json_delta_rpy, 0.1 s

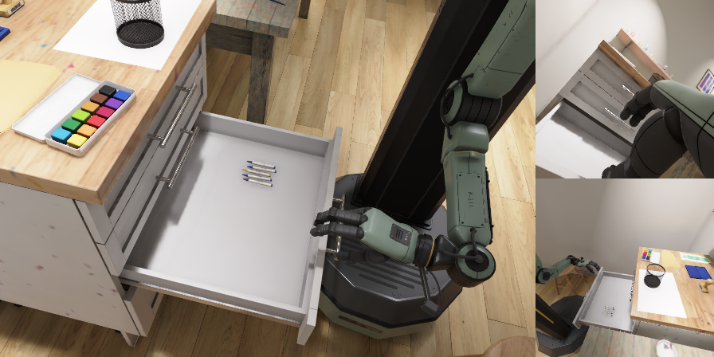R 362 -195 640, -5 -72 -69, -1 -69 72, 79, tips 20 7 149, 31 104 150, 8 105 149, -13 48 79. Camera 818 -251 1354, -61 -13 -78, -33 94 10

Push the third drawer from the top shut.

{"arm": {"position": {"x": -7.9, "y": 14.6, "z": -16.8}, "rotation": {"roll": 0.2, "pitch": -0.4, "yaw": 1.2}, "grip": 0.69}}
